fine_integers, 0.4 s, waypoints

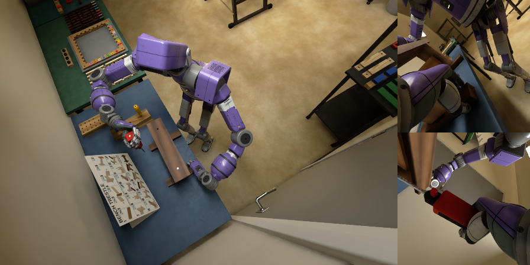R 507 18 1223, 74 67 4, -67 74 6, 1, tips 14 38 121, 22 60 124, 4 49 123, -12 51 121. L 399 250 822, 9 -28 -96, 50 84 -20, 38, tips 12 -20 124, 19 -73 125, 2 -74 125, -15 -75 121. Base. Camera 578 470 2111, -29 -23 -93, -49 87 -6
50681,1815,122280,-5237,14775,6322,111,1433,3844,12103,2152,5979,12414,430,4932,12290,-1198,5110,12050,39861,25029,82217,7585,28638,-3701,3804,1234,-2039,12402,1948,-7264,12547,165,-7422,12528,-1504,-7523,12092,0,0,0

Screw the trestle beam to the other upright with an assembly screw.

51628,-7896,120142,-3494,14870,5047,0,1456,4743,11812,2030,5180,12129,422,4678,12188,-1196,5067,12108,39843,24994,82265,7517,28671,-3789,2319,1956,-7046,10014,1975,-4091,11450,327,-5609,11900,-1440,-6938,11991,12,9,-1
